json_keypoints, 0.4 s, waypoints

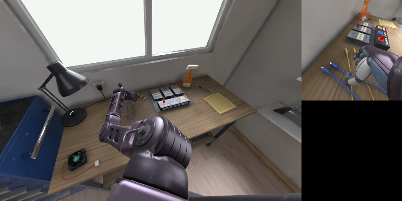R 360 -608 60, 35 -36 -87, -84 -52 -12, 27, tips 13 12 90, 13 66 92, 6 37 62, -9 34 55, -18 33 50. Base. Head -75 46. Camera 71 -81 634, 18 -67 -72, -97 -25 0
{"arm": {"points": [317.9, -565.5, 164.0, 379.3, -596.1, 62.8, 339.8, -620.7, 57.1], "thumb": [12.7, 12.3, 90.1], "index": [13.1, 66.4, 91.5], "middle": [5.5, 37.0, 62.2], "ring": [-8.6, 33.9, 55.5], "little": [-18.3, 32.9, 49.8]}, "base": [0.0, 0.0, 0.000], "head": [-1.315, 0.801]}

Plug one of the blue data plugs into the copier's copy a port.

{"arm": {"points": [320.6, -568.2, 142.9, 382.5, -601.0, 42.6, 342.0, -624.6, 36.4], "thumb": [12.8, 11.4, 90.1], "index": [13.1, 65.6, 91.5], "middle": [5.5, 37.0, 62.3], "ring": [-8.7, 33.9, 55.1], "little": [-18.0, 33.2, 49.2]}}
